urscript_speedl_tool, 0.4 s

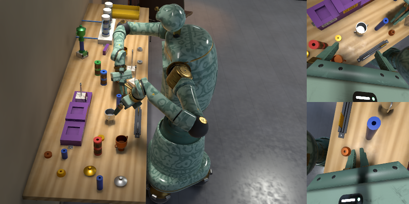R -62 1196 1525, 20 86 -46, -91 0 -40, 13. L -41 1076 1256, -36 87 34, 69 0 72, 110. Base. Camera 1259, 6 63 77, 100 -9 0

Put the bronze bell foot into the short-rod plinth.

speedl(in_tool([0.021, -0.112, 0.037, 0.12, 0.01, -0.22]), a=5) # right
rq_move(226) # right
speedl(in_tool([0.000, 0.000, 0.000, 0.00, 0.00, 0.00]), a=5) # left
rq_move(0) # left
set_base([0.000, 0.000, 0.000])
